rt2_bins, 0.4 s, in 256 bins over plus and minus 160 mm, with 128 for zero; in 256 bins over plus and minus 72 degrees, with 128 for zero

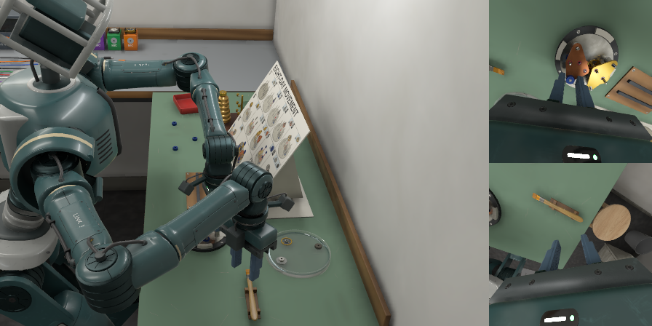R 400 -369 141, 0 0 -100, 56 -83 0, 40. L 383 -119 55, 1 0 -100, -15 99 0, 21. Base. Camera 202 -1179 935, 18 82 -55, 98 -19 5

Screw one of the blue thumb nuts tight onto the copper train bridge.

0 128 128 128 128 128 128 163 128 127 128 128 128 163 255 128 128 128
